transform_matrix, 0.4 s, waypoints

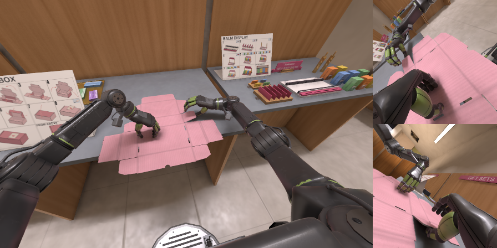R 634 -164 887, 23 69 -69, 20 66 72, 41, tips 15 19 125, 21 74 126, 4 75 125, -12 75 122, -28 77 109. L 534 64 871, -1 13 -99, 1 99 13, 40, tips 15 -19 124, 21 -74 125, 4 -74 125, -12 -74 122, -28 -77 109. Base. Camera 103 -20 1356, 68 -16 -71, -23 -97 0
right matrix: -0.953 0.202 0.226 0.634 0.303 0.659 0.689 -0.164 -0.009 0.725 -0.689 0.887; gripper: 0.041; thumb: 0.015 0.019 0.125; index: 0.021 0.074 0.126; middle: 0.004 0.075 0.125; ring: -0.012 0.075 0.122; little: -0.028 0.077 0.109
left matrix: -1.000 0.007 -0.013 0.534 0.005 0.991 0.133 0.064 0.014 0.133 -0.991 0.871; gripper: 0.040; thumb: 0.015 -0.019 0.124; index: 0.021 -0.074 0.125; middle: 0.004 -0.074 0.125; ring: -0.012 -0.074 0.122; little: -0.028 -0.077 0.109
base: 0.000 0.000 0.000

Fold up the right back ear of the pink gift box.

right matrix: -0.953 0.202 0.225 0.633 0.303 0.659 0.689 -0.165 -0.009 0.724 -0.689 0.887; gripper: 0.040; thumb: 0.015 0.019 0.124; index: 0.021 0.075 0.126
left matrix: -1.000 0.007 -0.007 0.534 0.006 0.991 0.134 0.065 0.008 0.134 -0.991 0.857; index: 0.021 -0.075 0.126; middle: 0.004 -0.075 0.125; ring: -0.012 -0.075 0.122; little: -0.028 -0.078 0.109
